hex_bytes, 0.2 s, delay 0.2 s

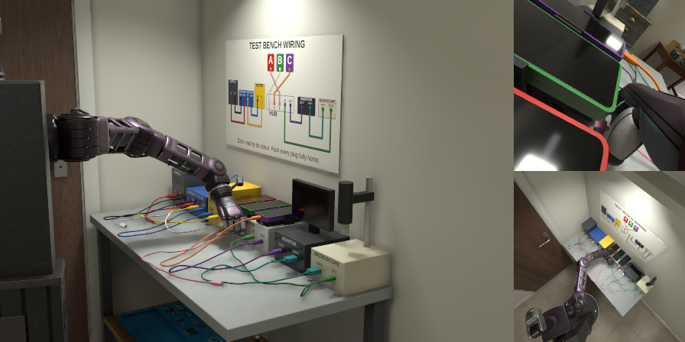R -50 496 1605, 14 99 6, 42 0 -91, 3, tips 13 28 90, 15 50 91, 6 38 53, -8 37 47, -19 35 42. Base. Camera 523, 0 19 98, 100 0 0

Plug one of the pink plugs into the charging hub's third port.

80C7FC7FD800800800FFF800800800800800800800800800800800800800800800800800800
